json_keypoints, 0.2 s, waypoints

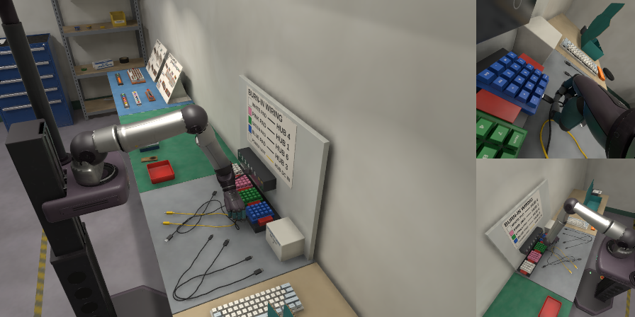R 554 -80 838, 3 -9 -100, -3 -100 9, 0, tips 16 39 107, 19 52 109, 6 45 62, -11 43 55, -22 42 50. Base. Camera 150 -1076 1838, 31 78 -54, 92 -38 -2
{"arm": {"points": [550.1, -69.1, 957.5, 554.1, -69.9, 837.2, 553.5, -89.9, 839.0], "thumb": [16.3, 38.7, 106.8], "index": [19.1, 52.1, 109.2], "middle": [6.5, 45.4, 62.4], "ring": [-10.5, 43.4, 55.4], "little": [-22.1, 42.1, 50.4]}, "base": [0.0, 0.0, 0.000]}

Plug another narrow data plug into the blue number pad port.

{"arm": {"points": [556.1, -69.5, 957.8, 560.4, -70.3, 837.5, 559.8, -90.2, 839.3], "thumb": [20.4, 58.6, 92.8], "index": [23.2, 33.0, 93.2], "middle": [6.4, 45.4, 62.5], "ring": [-10.3, 43.2, 55.3], "little": [-21.6, 42.0, 50.4]}, "base": [0.2, 0.0, 0.000]}
